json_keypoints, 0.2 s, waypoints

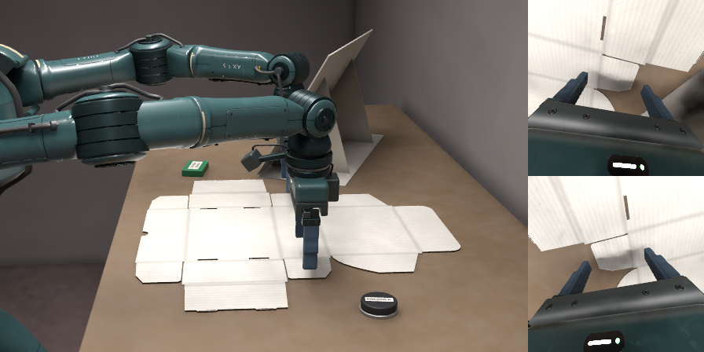R 604 -148 39, 0 6 -100, 0 100 6, 95. L 606 156 45, 0 -6 -100, 0 100 -6, 95. Base. Camera 477 -1212 500, 6 95 -31, 100 -6 0
{"right": {"points": [604.7, -155.9, 159.1, 604.4, -205.8, 35.7, 604.0, -91.0, 42.9]}, "left": {"points": [605.9, 163.8, 164.5, 606.2, 213.5, 41.0, 606.6, 98.7, 48.4]}, "base": [0.0, 0.0, 0.000]}

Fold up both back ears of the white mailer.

{"right": {"points": [606.8, -156.8, 133.5, 606.7, -206.6, 10.1, 606.3, -91.8, 17.4]}, "left": {"points": [604.7, 159.1, 131.9, 604.7, 209.0, 8.5, 605.4, 94.3, 15.7]}, "base": [0.1, 0.1, 0.000]}
